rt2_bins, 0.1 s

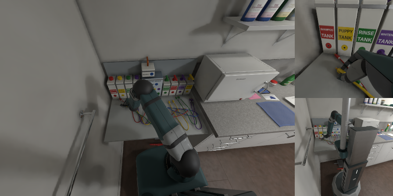R 636 294 866, 18 59 -79, 97 -25 3, 6, tips 15 33 125, 16 64 126, 6 44 74. Base. Head -10 49. Camera 17 160 1661, 64 -11 -76, -17 -99 0

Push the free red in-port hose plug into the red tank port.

0 128 128 128 128 128 128 255 128 130 127 128 125 127 128 128 128 128 128 128 128 128
